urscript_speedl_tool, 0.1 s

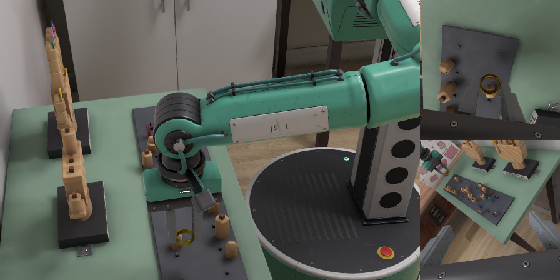R -65 525 1305, -24 55 -80, -80 36 49, 110. L -44 710 665, 0 100 -2, -98 0 -20, 28. Base. Camera 787, 0 62 79, 100 0 0

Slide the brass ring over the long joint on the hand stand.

speedl(in_tool([0.000, 0.000, 0.000, 0.00, 0.00, 0.00]), a=5) # right
rq_move(0) # right
speedl(in_tool([-0.116, 0.072, -0.180, 0.01, 0.22, -0.02]), a=5) # left
rq_move(255) # left
set_base([0.000, 0.000, 0.00])
